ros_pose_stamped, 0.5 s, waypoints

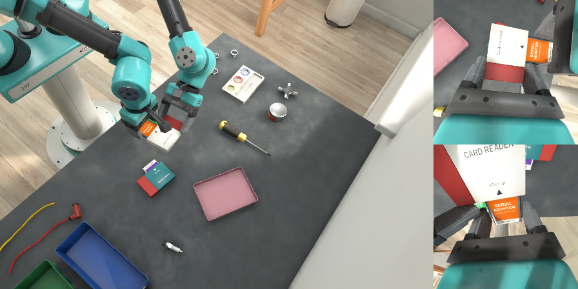R 679 -46 951, 1 -1 -100, 18 -98 1, 61. L 738 17 955, 13 -73 -67, -98 -18 0, 70. Camera 1104 -303 1708, -26 40 -88, 77 64 7
right_pose: {position: {x: 0.6792, y: -0.0465, z: 0.9512}, orientation: {x: 0.996, y: 0.091, z: 0.005, w: 0.006}}
right_gripper: {position: 0.0610}
left_pose: {position: {x: 0.7384, y: 0.0170, z: 0.9549}, orientation: {x: 0.702, y: -0.585, z: 0.312, w: 0.261}}
left_gripper: {position: 0.0698}

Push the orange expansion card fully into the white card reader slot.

right_pose: {position: {x: 0.6401, y: -0.0537, z: 0.9455}, orientation: {x: 0.996, y: 0.091, z: 0.005, w: 0.006}}
left_pose: {position: {x: 0.7385, y: 0.0171, z: 0.9552}, orientation: {x: 0.702, y: -0.584, z: 0.312, w: 0.262}}
left_gripper: {position: 0.0598}
